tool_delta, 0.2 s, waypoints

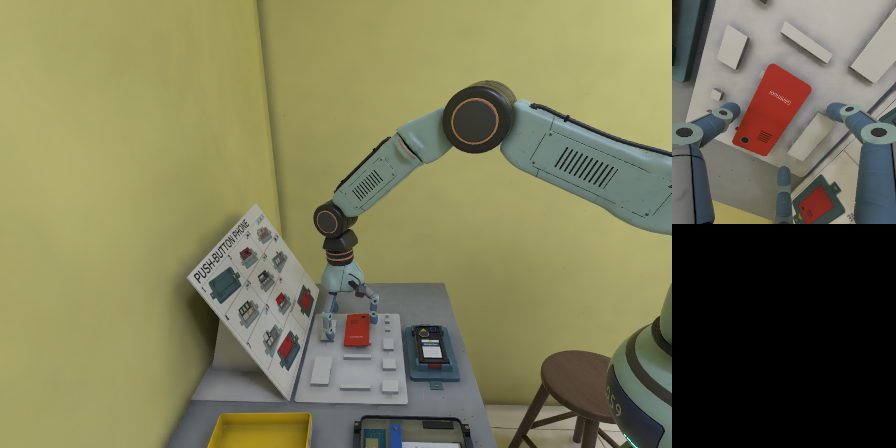R -7 532 824, 4 100 0, -100 4 9, 107, tips 0 -62 147, 53 30 147, -53 30 146. Base. Camera 573, -2 34 94, 100 6 0

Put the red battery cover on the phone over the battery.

R500500500500500500466t500500500i477487500m522487501
